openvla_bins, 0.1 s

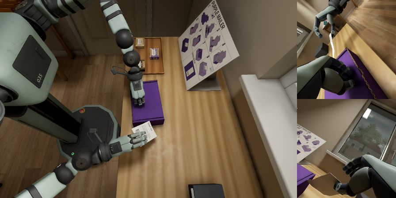R -35 139 551, 67 -8 74, 67 -35 -65, 35, tips 13 16 105, 17 63 105, 3 63 105, -11 64 102. L -57 4 696, -1 47 89, -25 -86 45, 8, tips 9 -28 103, 18 -49 104, 3 -50 104, -11 -50 102. Base. Camera 1476, 0 -48 -88

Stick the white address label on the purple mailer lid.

128 128 128 128 128 128 108 128 128 128 128 128 128 128 128 128 128 128 128 128 128 128 128 128 128 82 129 129 128 128 127 128 129 127 128 128 128 128 128 128 128
